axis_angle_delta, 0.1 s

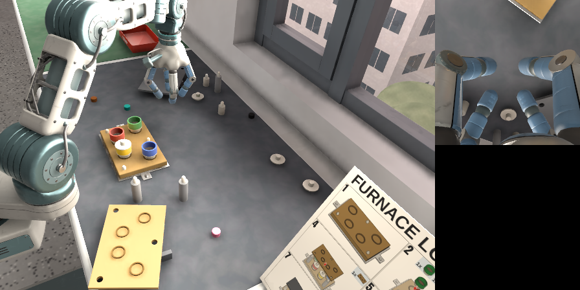R 581 166 106, -1 0 -100, 23 97 -1, 46, tips 0 -32 158, 32 0 157, 0 33 157, -33 0 158. Base. Camera 245 -673 667, 40 65 -64, 88 -48 6

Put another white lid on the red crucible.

position: 5.4 3.4 -0.4; rotation: 0.13 -0.75 0.65 0.7; gripper: 4.6; thumb: 0.0 0.0 0.0; index: 0.0 0.0 0.0; middle: 0.0 0.0 0.0; ring: 0.0 0.0 -0.1
base: 0.0 0.0 0.0
